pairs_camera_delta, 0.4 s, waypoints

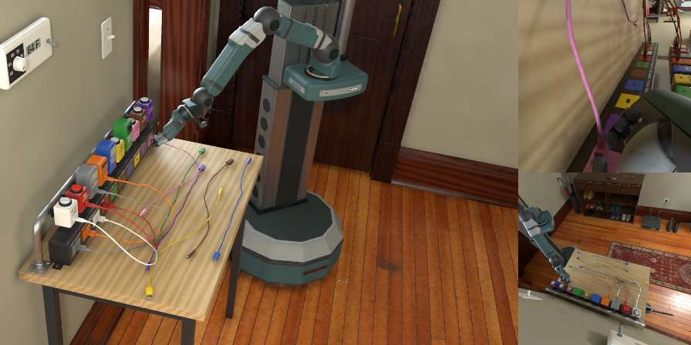R -377 -110 2242, -80 41 44, -18 53 -83, 5, tips 19 32 106, 18 60 108, 7 45 63. Base. Camera 1216, 11 -83 -55

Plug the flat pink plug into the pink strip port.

position x=-3 y=-1 z=+1 rotation rx=-0.1 ry=+0.2 rz=+0.1 grip=-5 thumb thumb_x=+2 thumb_y=+23 thumb_z=-14 index index_x=+5 index_y=-22 index_z=-16 middle middle_x=+0 middle_y=+0 middle_z=+0
